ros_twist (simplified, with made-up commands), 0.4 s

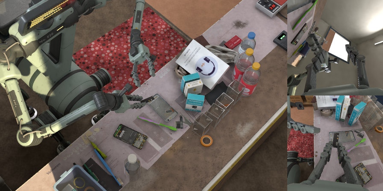R 578 87 89, 17 71 -68, 94 -32 -10, 18. L 541 152 167, 81 -57 13, 35 65 67, 71. Camera 1189 -553 1666, -34 37 -86, 71 71 2

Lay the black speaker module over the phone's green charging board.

right_twist: {linear: {x: 0.011, y: -0.160, z: 0.073}, angular: {x: 0.69, y: 0.13, z: -0.03}}
right_gripper: {position: 0.016}
left_twist: {linear: {x: -0.018, y: -0.170, z: -0.051}, angular: {x: -0.15, y: 0.11, z: 0.00}}
left_gripper: {position: 0.071}
